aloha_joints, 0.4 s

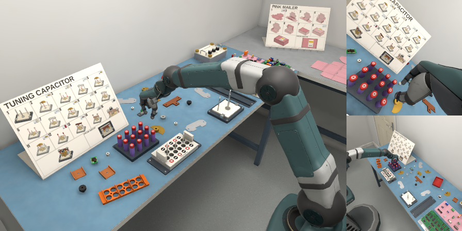R joints 12 30 84 29 0, 703 -120 143, 0 0 -100, 98 -21 0, 13, tips 15 27 125, 15 66 125, 6 44 74. Torso joints 564. Base. Camera 183 582 797, 40 -69 -60, -85 -52 3
[0.207, 0.520, 1.475, 0.499, 0.006, 0.14, 0.015, 0.027, 0.125, 0.015, 0.066, 0.125, 0.006, 0.044, 0.074, 0.564, 0.000, 0.000, 0.000]

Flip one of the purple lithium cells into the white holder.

[0.206, 0.508, 1.539, 0.447, 0.008, 0.14, 0.016, 0.028, 0.124, 0.015, 0.067, 0.125, 0.006, 0.044, 0.074, 0.564, 0.000, 0.000, 0.000]
